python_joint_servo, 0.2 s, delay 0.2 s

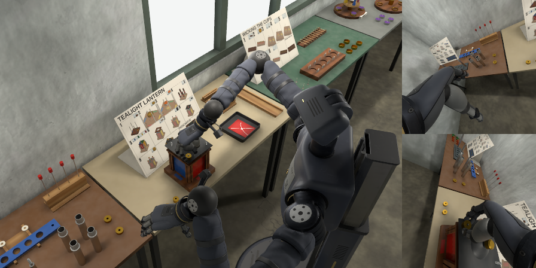R joints 110 43 -106 117 75 -53 47, 508 -83 188, 0 0 -100, 83 56 0, 16, tips 16 32 124, 24 63 125, 6 64 125, -10 40 59, -21 40 53. L joints 68 63 -18 119 76 -114 38, 442 343 348, 0 0 -100, -100 0 0, 96, tips 15 12 123, 21 -106 124, 4 -106 125, -13 -107 122, -28 -104 102. Torso joints 604. Base. Camera 205 870 1287, 18 -69 -70, -97 -26 0
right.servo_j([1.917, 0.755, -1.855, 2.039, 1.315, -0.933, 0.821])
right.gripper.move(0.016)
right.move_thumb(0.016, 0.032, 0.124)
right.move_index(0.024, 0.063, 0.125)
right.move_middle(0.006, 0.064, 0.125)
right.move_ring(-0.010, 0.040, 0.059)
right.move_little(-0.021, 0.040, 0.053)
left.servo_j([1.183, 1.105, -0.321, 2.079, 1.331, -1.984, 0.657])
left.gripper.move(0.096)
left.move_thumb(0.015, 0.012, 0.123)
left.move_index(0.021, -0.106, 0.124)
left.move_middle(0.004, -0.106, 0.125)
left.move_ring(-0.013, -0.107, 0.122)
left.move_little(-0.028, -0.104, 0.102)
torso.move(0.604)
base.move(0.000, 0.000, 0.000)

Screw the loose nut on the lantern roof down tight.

right.servo_j([1.949, 0.526, -1.867, 2.042, 1.175, -1.432, 1.771])
right.gripper.move(0.001)
right.move_thumb(0.017, 0.044, 0.120)
right.move_index(0.023, 0.056, 0.123)
right.move_middle(0.006, 0.057, 0.123)
right.move_ring(-0.010, 0.042, 0.056)
right.move_little(-0.021, 0.041, 0.051)
left.servo_j([1.180, 1.105, -0.322, 2.080, 1.329, -1.981, 0.657])
torso.move(0.605)
